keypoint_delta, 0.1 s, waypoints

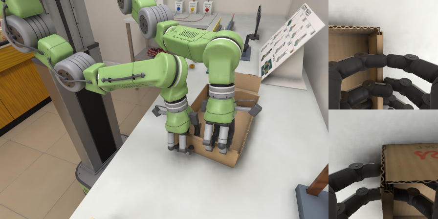R 55 457 387, 21 97 -11, 51 -2 86, 8, tips 19 -7 128, 18 16 128, -18 16 129, -18 -6 130. L 135 410 338, 3 94 -33, -50 -27 -82, 0, tips 18 9 128, 18 -3 127, -18 4 118, -18 7 131. Base. Camera 1319, -2 62 78, 100 3 0

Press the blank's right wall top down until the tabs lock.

R500501501504501505499500498t500500500i500499499m500496498r500508495 L497522502497503506497503507t500498501i500499502m500491512r500496497 B500500500
